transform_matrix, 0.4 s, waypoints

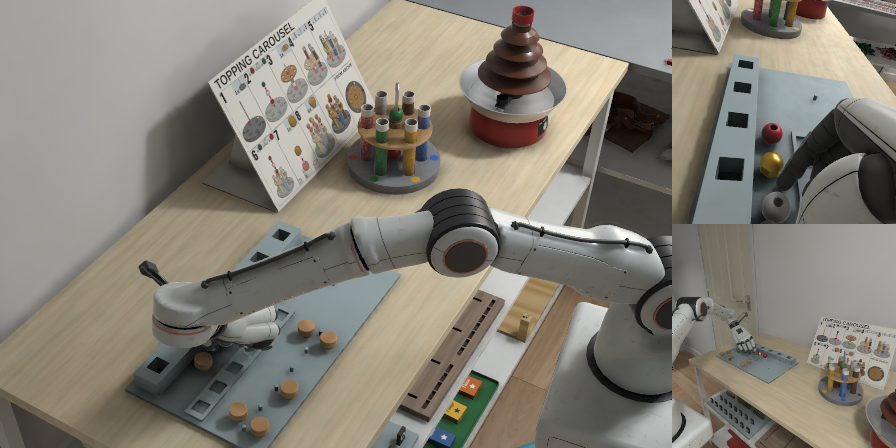R 729 180 30, 31 -18 -93, -47 -88 1, 20, tips 21 37 177, 21 96 178, 9 61 105, -14 57 94, -31 56 85. Base. Camera 114 1178 1290, 29 -70 -66, -92 -39 0
matrix: 0.826 -0.471 0.311 0.729 -0.437 -0.882 -0.177 0.180 0.357 0.011 -0.934 0.030; gripper: 0.020; thumb: 0.021 0.037 0.177; index: 0.021 0.096 0.178; middle: 0.009 0.061 0.105; ring: -0.014 0.057 0.094; little: -0.031 0.056 0.085
base: 0.000 0.000 0.000

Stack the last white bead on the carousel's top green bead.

matrix: 0.826 -0.471 0.310 0.729 -0.436 -0.882 -0.178 0.180 0.357 0.012 -0.934 0.031; gripper: 0.010; thumb: 0.021 0.044 0.177; index: 0.021 0.087 0.178; middle: 0.009 0.062 0.105; ring: -0.014 0.057 0.093; little: -0.030 0.056 0.085
